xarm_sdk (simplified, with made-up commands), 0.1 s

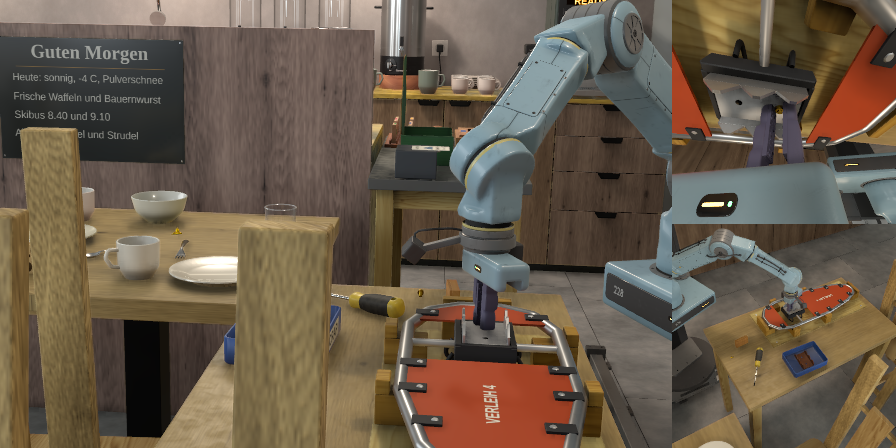R 600 325 74, 1 0 -100, 4 -100 0, 10. Base. Camera 1077 1418 445, -25 -95 -21, -97 25 2
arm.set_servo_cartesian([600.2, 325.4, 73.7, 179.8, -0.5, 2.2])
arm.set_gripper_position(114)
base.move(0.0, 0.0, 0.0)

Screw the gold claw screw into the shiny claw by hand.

arm.set_servo_cartesian([598.7, 327.0, 73.2, 180.0, -0.4, -10.6])
arm.set_gripper_position(0)
base.move(0.0, -0.1, 0.0)
